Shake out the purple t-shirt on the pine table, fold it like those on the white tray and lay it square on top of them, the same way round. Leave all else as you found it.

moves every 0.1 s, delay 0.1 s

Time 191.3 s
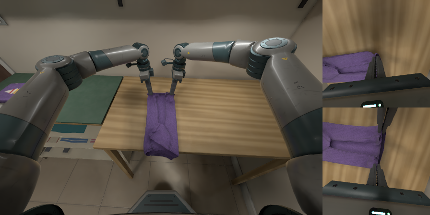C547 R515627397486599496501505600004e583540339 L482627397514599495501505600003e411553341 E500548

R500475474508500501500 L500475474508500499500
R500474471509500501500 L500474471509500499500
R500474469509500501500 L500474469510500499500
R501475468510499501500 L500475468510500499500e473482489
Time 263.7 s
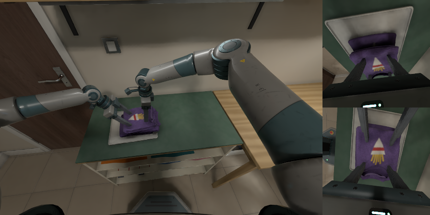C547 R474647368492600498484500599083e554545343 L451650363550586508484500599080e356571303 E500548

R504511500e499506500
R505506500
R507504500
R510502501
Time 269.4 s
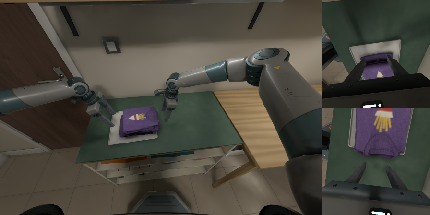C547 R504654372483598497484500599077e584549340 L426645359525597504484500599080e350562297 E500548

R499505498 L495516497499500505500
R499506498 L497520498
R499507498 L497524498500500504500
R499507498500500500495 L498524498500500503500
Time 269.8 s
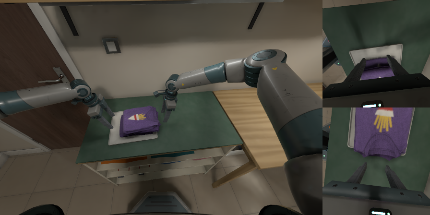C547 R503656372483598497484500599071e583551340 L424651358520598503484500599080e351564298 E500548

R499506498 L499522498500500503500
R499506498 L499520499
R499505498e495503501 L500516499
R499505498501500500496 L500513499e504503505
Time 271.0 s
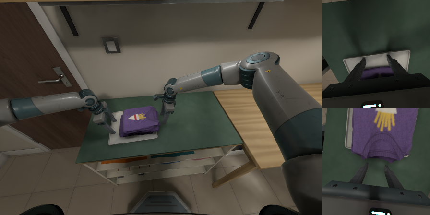C547 R502661372483599498484500599062e581553341 L423664358517598503484500599080e354568300 E500548

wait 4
R500499498
R498499498
R497499498
R496499498
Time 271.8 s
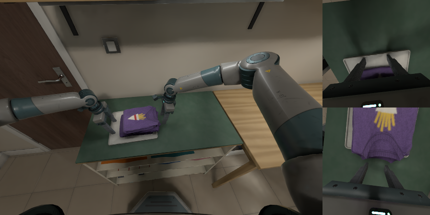C547 R501661371483599498484500599062e580553341 L423663358517598503484500599080e353568300 E500548

R495499498
R494499498
R493499498
R492499497
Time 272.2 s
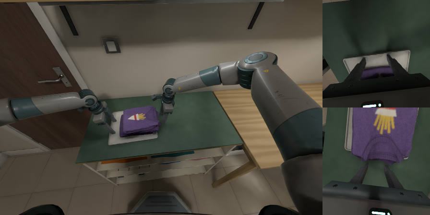C547 R499661371483599498484500599062e578553341 L423663358517598503484500599080e353568300 E500548

R491499497
R491499497
R491499497
R491499497
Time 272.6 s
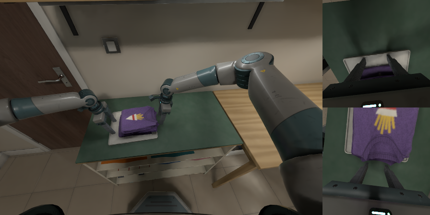C547 R496661371483599497484500599062e576553342 L423663358517598503484500599080e353568300 E500548

R490499497
R490499497
R490499497
R491499497
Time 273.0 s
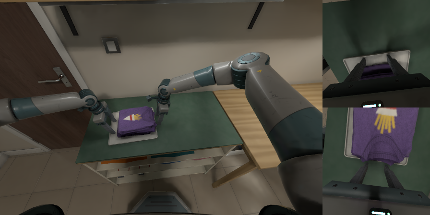C547 R493661370483599498484500599062e574553342 L423663358517598503484500599080e353568300 E500548

R492499497
R493499497
R494499498
R494499498
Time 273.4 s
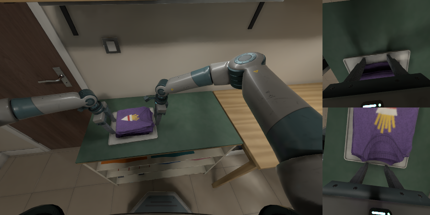C547 R490661369483599498484500599062e571554342 L423663358517598503484500599080e353568300 E500548

R495499498
hold
R498499499
hold
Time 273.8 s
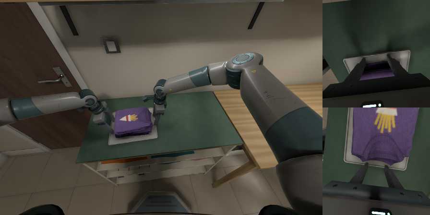C547 R488661369483599498484500599062e570554343 L423663358517598503484500599080e354568300 E500548

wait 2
R500499499
R499499498
R497499498
R496499498
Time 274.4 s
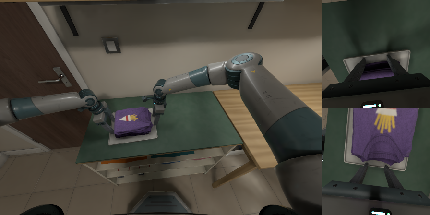C547 R488661369483599497484500599062e569554343 L423663358517598503484500599080e353568300 E500548

R494499498
R494499498
R495499498
R497499498
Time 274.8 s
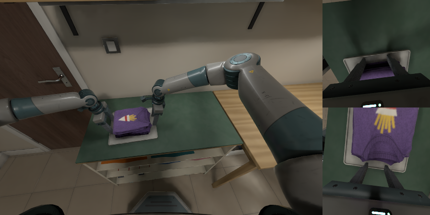C547 R486661369483599498484500599062e567554343 L423663358517598503484500599080e354568300 E500548

L499497499
L497494499
R500499499 L495489498
L494486497
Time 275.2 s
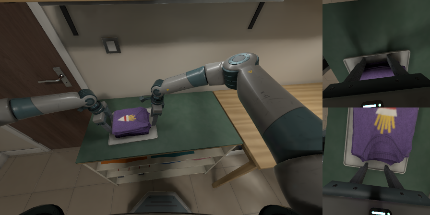C547 R485661369483599498484500599062e567554343 L422663358517598503484500599080e353567299 E500548

R499499498 L493483497
R498499498 L492482497500500501503
R497499498 L490479498
R496499498 L489477498500500502505
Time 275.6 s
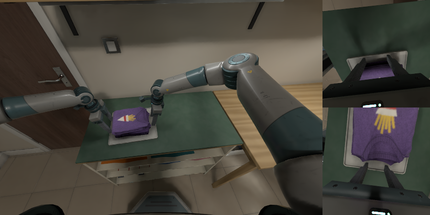C547 R484661368483599498484500599062e566554343 L420657357517598503484500599083e351565297 E500548

L490476497
R498499499 L491476497499500502503
R501498499 L492476497499500502500
R504497500 L495477498499500502504
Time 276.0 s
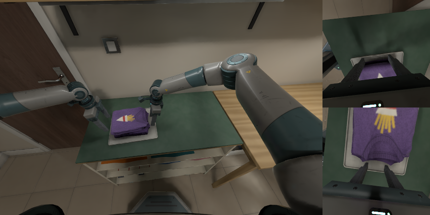C547 R483661368483599498484500599062e566554343 L416650357515599503484500599089e349561295 E500548

R508495500 L498477498
R511493501 L500477499500500502504
R512492501 L501477498
R512490501500500500503 L502477497500500502504
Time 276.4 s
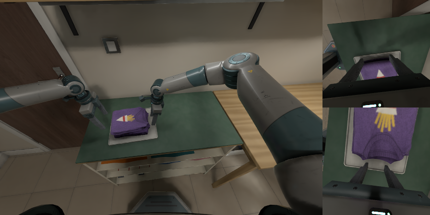C547 R486659369483599498484500599062e569553343 L415642356513599502484500599098e348558294 E500548

R511488500500500501500 L503476496
R510484499499500501506 L504476496499500501505e500488502
R510478498499500502500 L504475496
R510473497499500503511 L504475496500500501504
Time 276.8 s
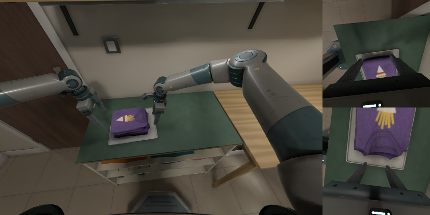C547 R489655369482598497484500599071e573550342 L416635356512599502484500599107e348555294 E500548

R509468496499500504500e521482496 L505476495500500502500
R509463496499500505511 L505476495500500502505
R509460495499500506500 L505477495
R509459494499500506512 L505478495500500501504
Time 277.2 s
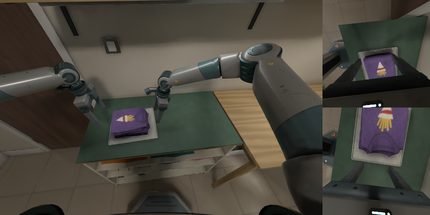C547 R492645368478597496484500599093e581544341 L417627354510599502484500599116e348552295 E500548

R508458494499500507500 L505479495
R508458494499500507510 L505480495499500501503
R507460494499500507500 L504482495
R507463494499500506508 L504484496
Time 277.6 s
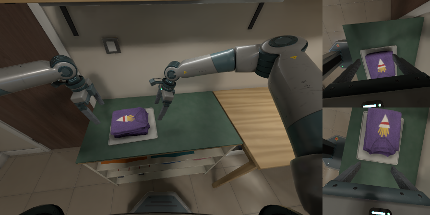C547 R494631367470595496484499599115e590538338 L418621353509600502484500599123e348550295 E500548

R506467495499500505500e516489493 L504486496
R505472495499499504500e513490494 L503489497
R504479496499499503500 L503492497
R503485497499500503500 L502494498500500501500
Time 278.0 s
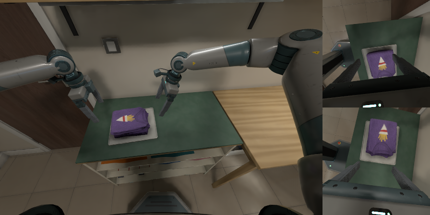C547 R496620365465593495484499599123e595534335 L419616352509600501484500599123e348548296 E500548

R502492498 L502496498
hold
hold
hold
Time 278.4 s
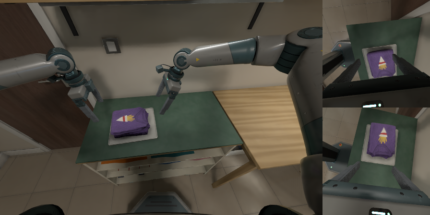C547 R496618365463593494484500599123e597534335 L419615352508600501484500599123e349548296 E500548

R501499498
hold
L502499499
L503498499
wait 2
